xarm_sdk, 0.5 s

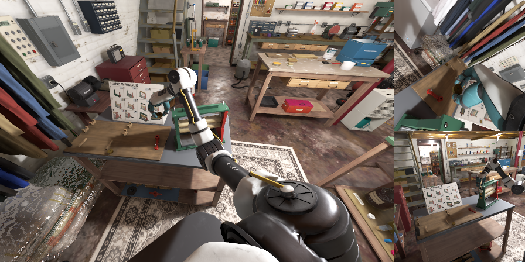R 593 -197 273, 20 9 -98, 40 90 16, 22, tips 15 28 124, 24 64 125, 6 65 125, -10 43 56, -22 42 51. Base. Head -35 43. Camera 78 -51 674, 57 -41 -71, -57 -82 2
arm.set_servo_cartesian([593.5, -197.1, 273.1, 170.5, 8.5, 154.6])
arm.set_gripper_position(192)
arm.move_thumb(14.6, 27.8, 124.2)
arm.move_index(23.8, 64.3, 125.3)
arm.move_middle(6.3, 64.6, 124.8)
arm.move_ring(-10.0, 43.3, 55.7)
arm.move_little(-21.9, 41.7, 50.5)
base.move(0.0, 0.0, 0.0)
head.move(-34.8, 43.5)

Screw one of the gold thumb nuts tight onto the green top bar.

arm.set_servo_cartesian([578.5, -311.5, 325.8, 173.9, 5.4, 142.9])
arm.set_gripper_position(59)
arm.move_thumb(16.7, 42.9, 120.2)
arm.move_index(22.3, 55.4, 122.5)
arm.move_middle(6.2, 58.5, 122.5)
arm.move_ring(-10.2, 43.5, 55.6)
arm.move_little(-21.4, 41.5, 50.8)
base.move(0.1, 0.1, 0.0)
head.move(-34.7, 43.5)
